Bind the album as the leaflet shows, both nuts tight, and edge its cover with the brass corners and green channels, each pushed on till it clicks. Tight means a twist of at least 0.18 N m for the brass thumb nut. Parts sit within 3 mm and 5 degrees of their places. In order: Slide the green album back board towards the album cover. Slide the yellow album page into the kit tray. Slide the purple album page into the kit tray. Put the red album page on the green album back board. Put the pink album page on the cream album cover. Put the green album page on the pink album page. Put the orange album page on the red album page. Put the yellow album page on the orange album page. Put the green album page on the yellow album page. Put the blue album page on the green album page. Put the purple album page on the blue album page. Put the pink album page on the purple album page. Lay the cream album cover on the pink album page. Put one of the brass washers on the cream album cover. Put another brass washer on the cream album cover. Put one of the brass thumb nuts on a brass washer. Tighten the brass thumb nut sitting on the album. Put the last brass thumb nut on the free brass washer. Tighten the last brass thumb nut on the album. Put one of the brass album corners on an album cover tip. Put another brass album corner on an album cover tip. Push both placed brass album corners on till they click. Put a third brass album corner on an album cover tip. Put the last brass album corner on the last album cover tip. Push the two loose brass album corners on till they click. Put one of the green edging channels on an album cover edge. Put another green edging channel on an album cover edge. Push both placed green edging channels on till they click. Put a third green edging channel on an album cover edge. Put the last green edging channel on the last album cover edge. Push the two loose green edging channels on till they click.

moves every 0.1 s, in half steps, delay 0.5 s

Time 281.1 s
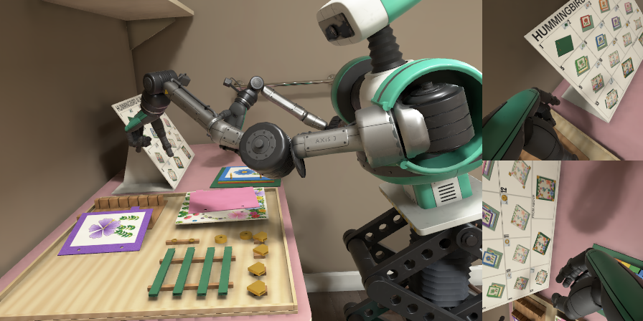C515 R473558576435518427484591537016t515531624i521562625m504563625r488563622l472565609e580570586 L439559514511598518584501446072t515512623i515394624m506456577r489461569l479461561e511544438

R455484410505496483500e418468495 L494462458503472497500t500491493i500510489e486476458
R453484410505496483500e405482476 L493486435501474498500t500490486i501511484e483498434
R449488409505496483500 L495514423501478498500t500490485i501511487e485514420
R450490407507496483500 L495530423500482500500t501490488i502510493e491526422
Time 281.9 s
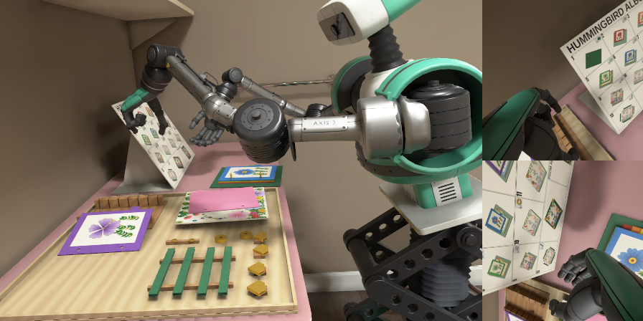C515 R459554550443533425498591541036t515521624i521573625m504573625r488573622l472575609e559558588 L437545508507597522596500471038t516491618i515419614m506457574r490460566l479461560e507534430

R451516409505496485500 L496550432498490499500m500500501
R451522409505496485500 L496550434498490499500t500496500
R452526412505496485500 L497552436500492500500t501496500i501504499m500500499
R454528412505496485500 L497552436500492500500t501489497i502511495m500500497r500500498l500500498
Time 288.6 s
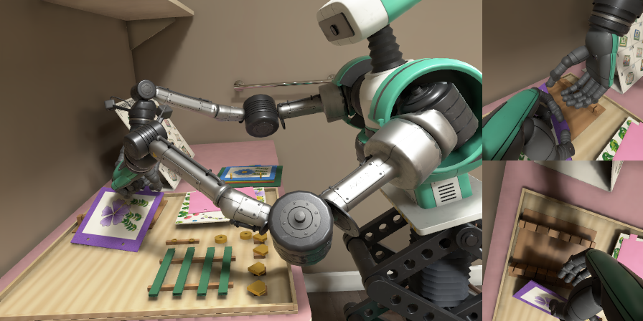C515 R426566480468557424523582552037t515521624i521573625m504573625r488573622l472575609e512542532 L442572471523582553592499461007t519469608i519439609m506455563r490457556l478458551e519564390

R493534456498490508500t500505500i500495500m500495500r500494500l500495500
R489538448
R488528458499498502500i500495500m500495500r500494500l500495500
R493512477t500503500i500495500m500495500r500494500l500495500
Rt500503500i500495500m500495500r500494500l500495500
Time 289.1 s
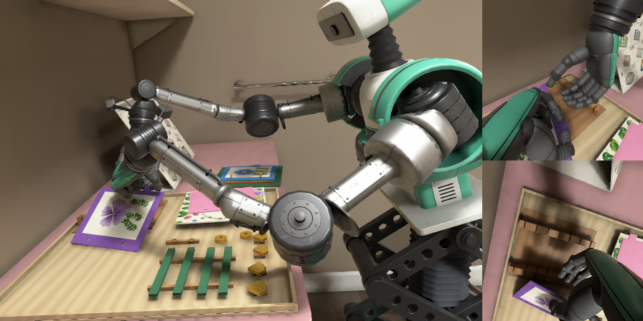C515 R426566480468557424523582552037t515521624i521573625m504573625r488573622l472575609e512542532 L442572471523582553592499461007t519469608i519439609m506455563r490457556l478458551e519564390

Rt500503500i500495500m500495500r500494499l500495500
Rt500504500i500495500m500495500r500494499l500495500
Ri500495500m500495500r500494500l500495500
R500500500t500504500i500495500m500495500l500495500
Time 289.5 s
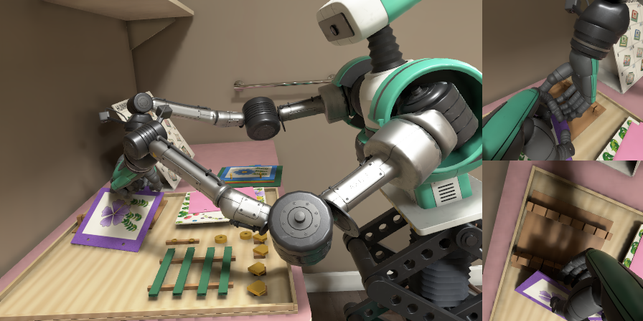C515 R424573470470555422518583552026t515525624i521567625m504567625r488566622l472570609e512542524 L442572471523582553592499461007t519469608i519439609m506455563r490457556l478458551e519564390

Rt500504500i500495500m500495500r500495500l500495500
Rt499504500i500494500m500495500r500495500l500495500
Rt499504500i500494500m500494500l500495500
Rt500504501i500495500m500495500l500495500
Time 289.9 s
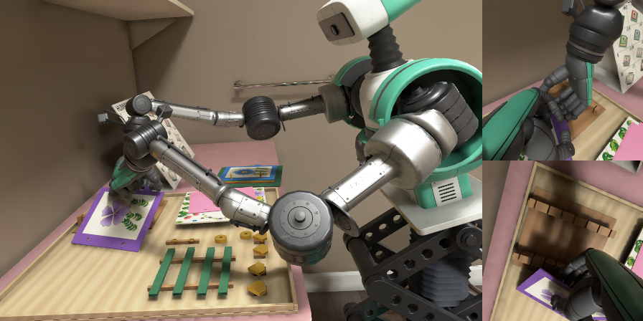C515 R423573470470555422518583552018t515528624i521562625m504562625r488560621l472564609e512542524 L442572471523582553592499461007t519469608i519439609m506455563r490457556l478458551e519564390

Rt500504500
Rt500505500
Rt501509497i500494498m500497498r500496500l500497500
Rt503524490i499486494m500492496r500495500l500496500
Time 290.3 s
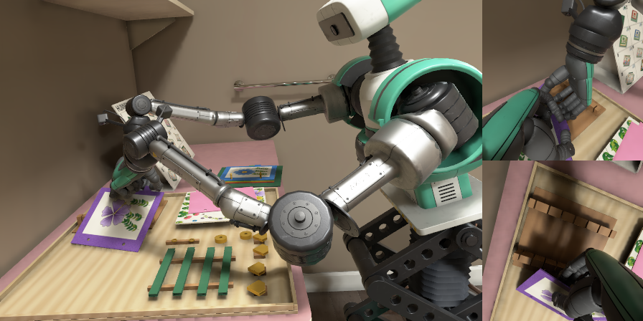C515 R423573470470555422518583552007t515533624i521556626m504555626r488553622l472558609e512542524 L442572471523582553592499461007t519469608i519439609m506455563r490457556l478458551e519564390

Rt505537480i498478489m501488493r501494497
Rt506540476i497477488m501488493r501492496
Rt506540476m501488493r501492496l501497499 Lt500481488i503518488
Ri497476488r501493497 L502500501t500493497i501507497
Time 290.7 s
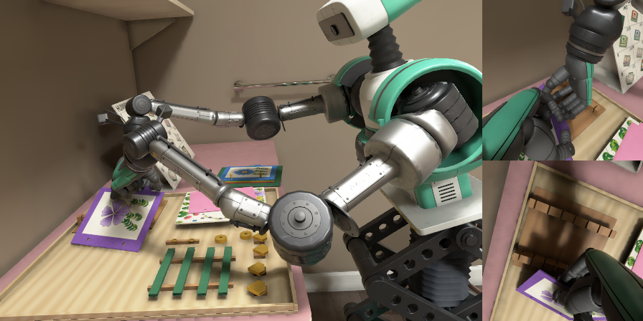C515 R423573470470555422518583552000t515537625i521551626m504552626r488552622l472553609e512542524 L442572471523582553592499461007t519469608i519440609m506455563r490457556l478458551e519564390

Rt505539477i497476487m497488493r502493496l502497499 Lt500501500i500500499
Rr502492496l502498499 Lt500502500i500499499
Lt500503500i500498500
Rr501494497 Lt500504500i500497500
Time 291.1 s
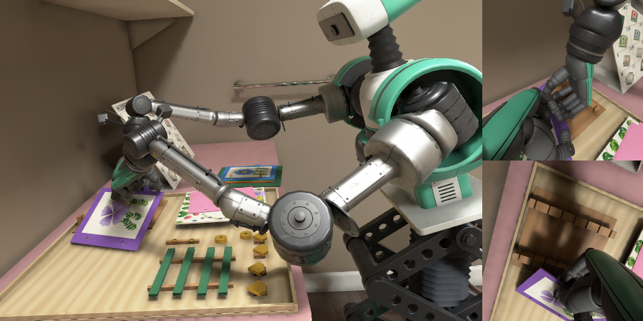C515 R423573470470555422517583553000t515539624i521550625m507550625r487550622l472550610e512542524 L442572471523582553592499461006t519469608i519439609m506455563r490457556l478458551e519564390

Lt499506500i499493500m500500502r500501501l500501501
Lt498509499i498491499m500501505r500501502
Rr502493497 Lt498508499i499494499m500502507r500502506l500501504
Lt497506499m500501507r500501504l500501504
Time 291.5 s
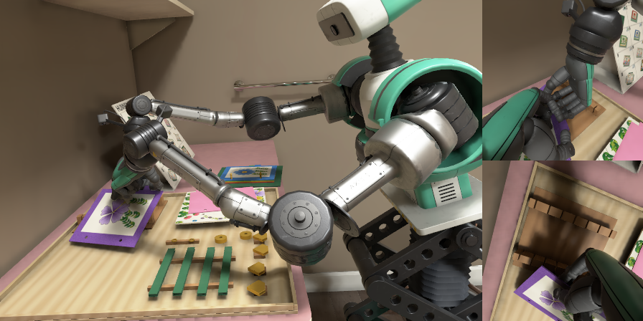C515 R423573470470555422517583553000t516539624i521550626m507550625r487548622l473549609e512542524 L442572471523582553592499461008t519470607i519438608m506455563r490457556l478458551e519564390

Lm500500506l501501506
Lt498501500r500502503
Lt499500500i499500500r500502504l501501504
Lt500499500l500500502
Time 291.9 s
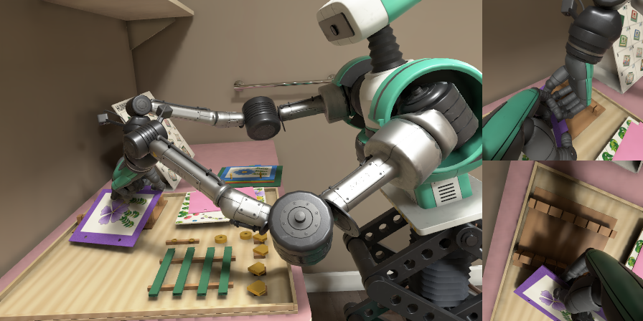C515 R423573470469555422517583553000t516539624i521550626m506550625r487548622l473549609e512542524 L442572471523582553592499461017t518476607i518432608m506456565r490458557l478459551e519564390

R502498501r502492496 L501498498t500498500r500500502l500500501
R503494503 L497484491t501498500r500499501
R505484506 L493466483t500497500r500499501
R505464512 L489442474
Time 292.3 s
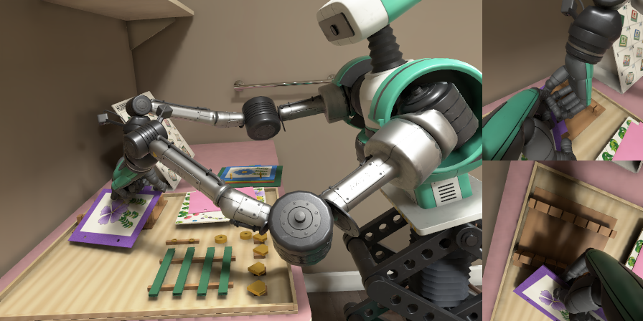C515 R423573470469555423517583553000t516539624i521550626m506550625r487548622l473549609e512542524 L442572471523582553592499461023t516481606i517429607m506457573r490460562l479461558e519564390

R509448519e497480524 L492424472498502499500
R527448542497496501500 L505416497495506503500t500498500
R544462568495494503500e514528595 L524420531494508506500
R557480587494494505500e527540613 L542430561491512508500
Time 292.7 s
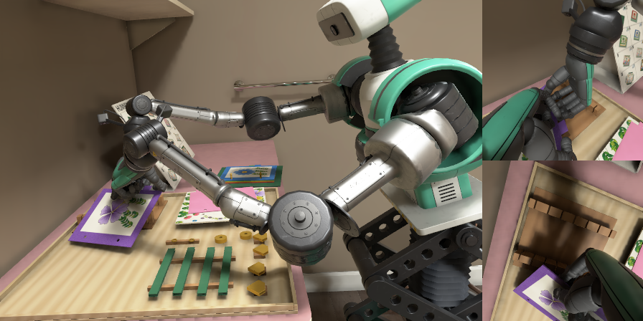C515 R423573471469555423518583553000t516539624i521550626m506549625r488547622l473548609e512542525 L442570470523582553592499461021t517479606i517429607m506457574r490460565l479461559e518562390

R563490593492492504500e539542611 L553438578489514507500
R565494594492490504500e548542601 L557446585487516507500
R565494594492490504500e553534592 L557452587487516508500
R565494594492492504500e558528588 L560466590487516508500
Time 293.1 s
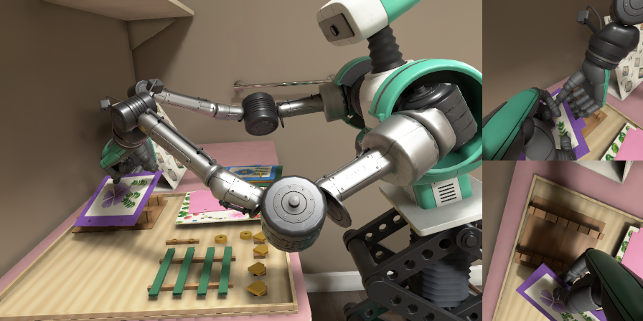C515 R427563477470554422516584552000t516539624i521551626m506549625r488546621l474547608e513543537 L441555468523583550591500458019t517477606i517429608m506457574r490460566l479461559e514554391

R565492594492492504500 L561480593489516509500
R563494593492490504500 L561502593489516509500
R562496595492490504500 L560522590488516511500
R562498595492490504500 L555544584489516509500
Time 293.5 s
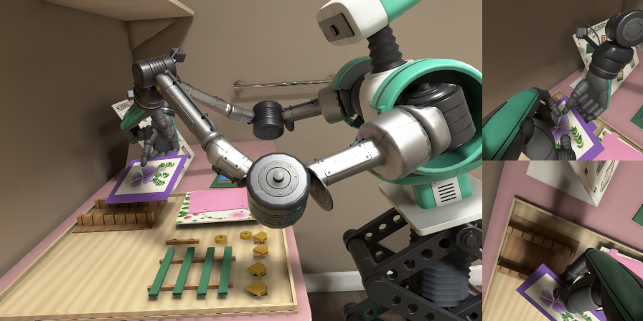C515 R438560494471550418511587549000t516539624i521551626m506549625r488546621l474547608e519550554 L451543481523588542587501450018t517476606i517429607m506457574r490460566l479461559e510549397

R563500593492492504500 L549560576489514507500e501510538
R563504593492492504500 L545574569489512507500
R563508593492490504500i497474486m499489494r501495497l499500500 L543580564492512506500
R561514593492490504500 L542584561492512506500
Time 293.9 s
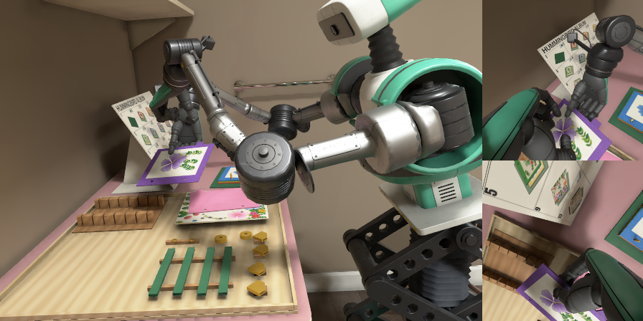C515 R454559516475544414504590544000t516539624i521551626m506549625r488546621l474547608e537555575 L466540503521593530579502439018t517476606i517429608m506457574r490460566l479461559e507544411

R561518593492492504500m500491495 L537584556492510506500
R560522590492492504500m502495498 L525562539494506505500
R557524585494492505500 L516538524497504503500
R554528580494492505500t504539478m500491496r501496498e568492511 L507516511
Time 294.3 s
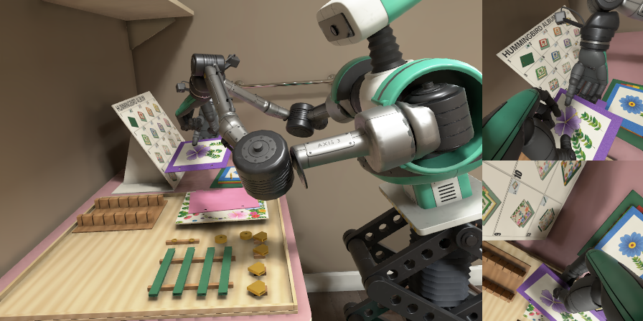C515 R467559536478538410499592539000t516539624i521551626m506549625r488546621l474547608e555555588 L476554518518596520572501431018t517476606i517429608m506457574r490460566l479461559e508547419

R554532580494492505500e549528497
R555540584492492504500t503538478m501492496
R553544584492492504500
R538530558
